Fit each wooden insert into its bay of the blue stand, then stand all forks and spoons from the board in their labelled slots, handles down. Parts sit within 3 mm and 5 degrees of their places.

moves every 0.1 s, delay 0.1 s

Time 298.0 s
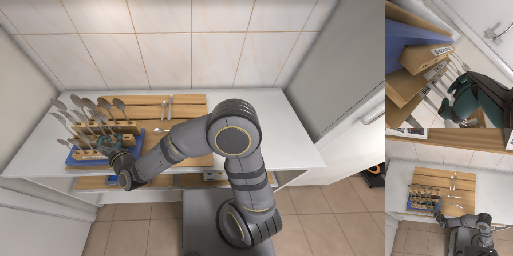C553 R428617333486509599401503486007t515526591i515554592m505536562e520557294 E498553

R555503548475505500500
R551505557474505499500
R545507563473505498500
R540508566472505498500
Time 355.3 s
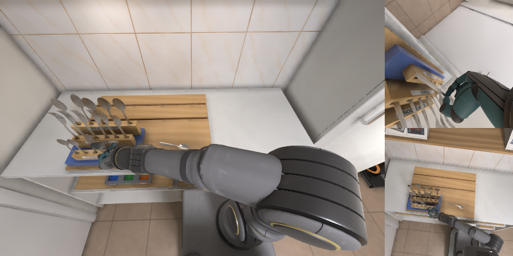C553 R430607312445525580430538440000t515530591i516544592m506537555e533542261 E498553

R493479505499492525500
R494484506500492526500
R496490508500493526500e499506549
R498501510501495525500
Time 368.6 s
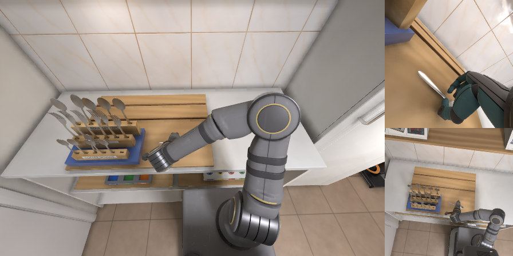C553 R484641334507598520519479596007t515525590i515554592m506537562e542555302 E498553

hold
R501503501500501500500t499502500i500497500
R500505502t499504500i500494500
R500505502500502500500t500504500
Ri501494500
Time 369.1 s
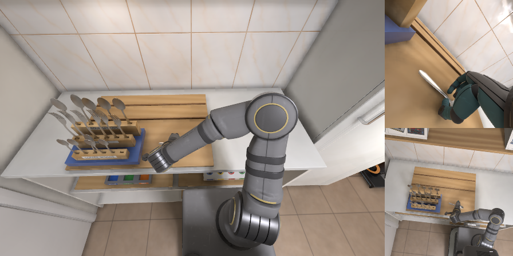C553 R484642334507598520520479596005t514527590i515551592m506537562e541555303 E498553

Ri501494499
R501501501t500502500i501494499
Rt500498500i500499499
Rt500501499i500498498
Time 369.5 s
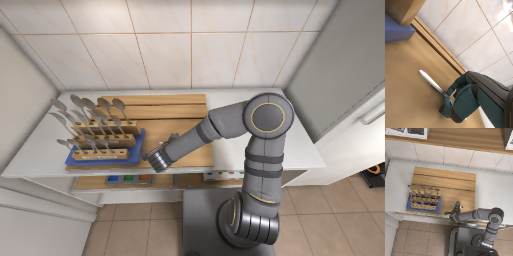C553 R483643335507598519521479596000t514529590i516545592m506537562e540556303 E498553

Rt501502499i501497498m500500497
Rt501503499i501496498
hold
Ri500497499m500500497
hold
R500497500m500500497
R500493500500499500500
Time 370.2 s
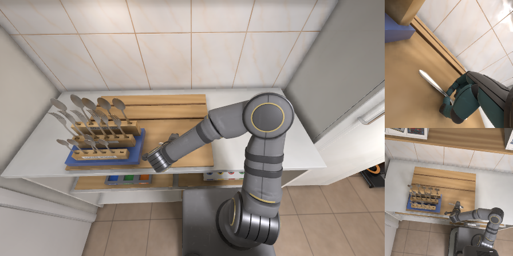C553 R484643335507598519521479596000t515529590i516545592m506537557e540556303 E498553

R499486500502498499500e505496494
R496480499504495499500t500503499i500497499m500501499
R487470496508491498500
R477462494512486497500t500504499
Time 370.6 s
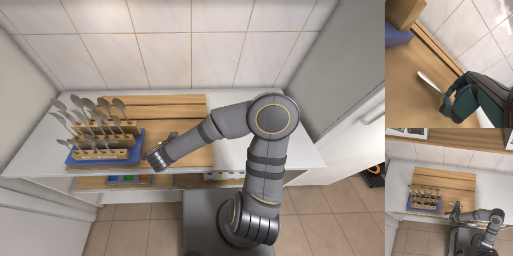C553 R481645338507597522518477596000t515529590i516544592m506537555e540561306 E498553

R468455491514482497500i501496498
R464451491516480497500
R463450490516480497500e497489480
R464451490517480497500e499491483
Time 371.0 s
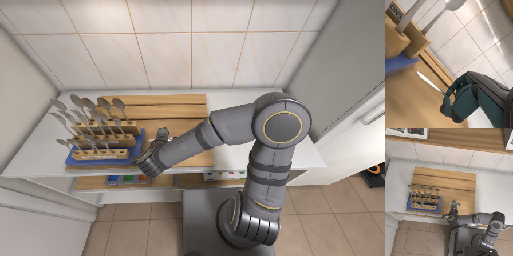C553 R471632336505593537500463593000t515530590i516544592m506538555e539557300 E498553

R466453491517480497500e500492486
R468456491517479497500
R471459492517479496500
R473462493518480496500
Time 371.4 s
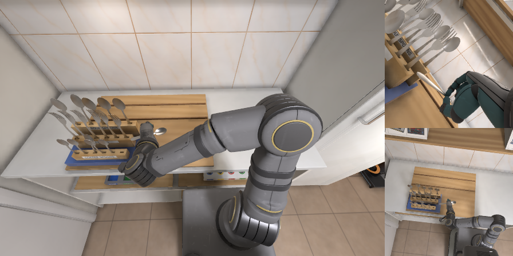C553 R462611330499585553479448583000t515530590i516544592m506538555e540548291 E498553

R475465493518480496500
R477467493518481495500
R480470494518481495500
R482473494518481495500
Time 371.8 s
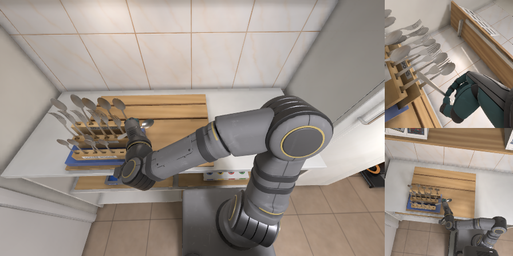C553 R454600328490574567461435565000t515530590i516544592m506538555e542547288 E498553

R485477495518481495500
R486479495518481494500
R488482495519482494500
R489484496519482494500
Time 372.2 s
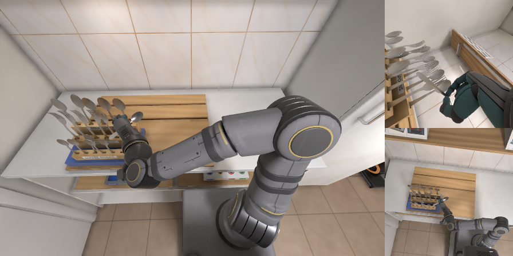C553 R449592327480561577445428543000t515530590i516544592m506538555e545547288 E498553

R490487496519482494500
R491489496519483494500
R493492496519483493500
R494494496519483493500
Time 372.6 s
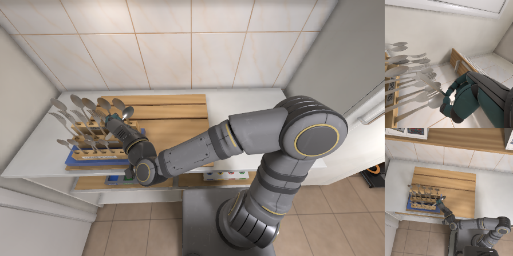C553 R445588326469546583435426517000t515530590i516544592m506538555e548548289 E498553

R495496497519483493500
R496498497520483493500
R496500497520484493500
R497502496520484493500
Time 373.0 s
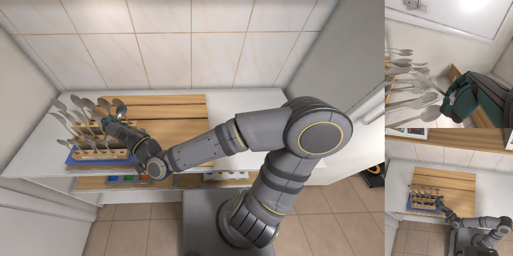C553 R443586325457532584429431489000t515530590i516544592m506538555e551548290 E498553

R497504496520484492500
R497505496520484492500
R498507496520484492500
R498508496520484492500
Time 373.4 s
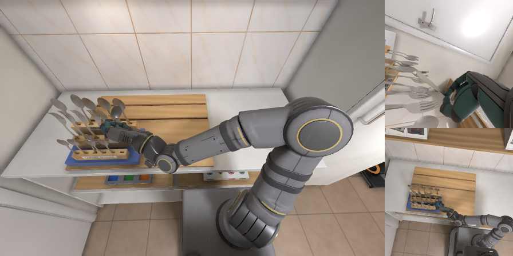C553 R441587323445518581427442464000t515530590i516544592m506538555e553549291 E498553

R498510496520485492500
R498512496521485492500
R497514495521485492500
R496515494521485492500
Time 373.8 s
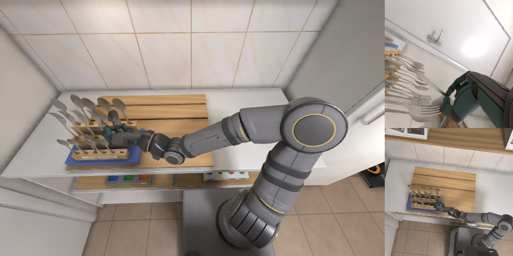C553 R440590321433506574431458441000t515530590i516544592m506538555e554551293 E498553

R496516494520485492500e498508514
R495518494521485492500e497508514
R494520493521485492500e494509515
R492521493521486492500
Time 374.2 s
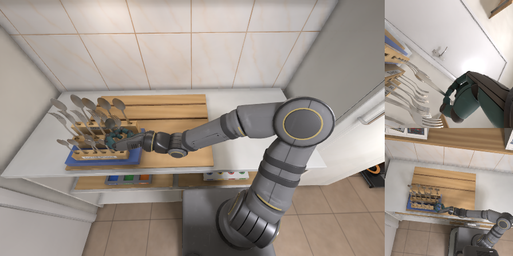C553 R438594319422497563439479424000t515530590i516544592m506538555e554553297 E498553

R491522492519487493500
R491523494517489493500
R493523497512492495500
R496522501
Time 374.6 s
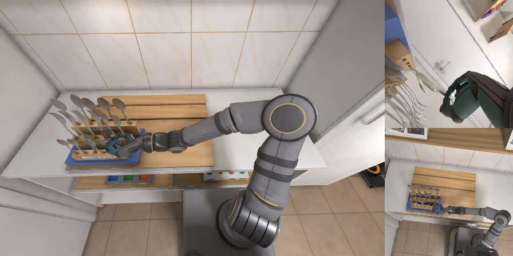C553 R435601316414491551449499414000t515530590i516544592m506538555e551555301 E498553

R499515502
R500509502
R501503501
hold
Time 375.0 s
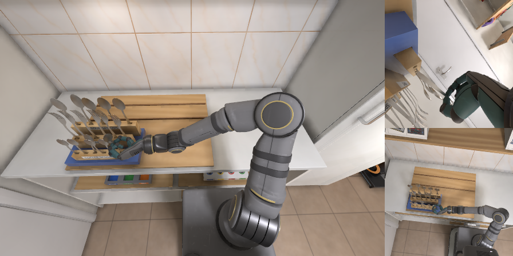C553 R434606317413491548451504413000t515530590i516544592m506538555e549558305 E498553

hold
R500499500499507501500
R499499500498514501500
R498500499497520502500
R498500499497522502500
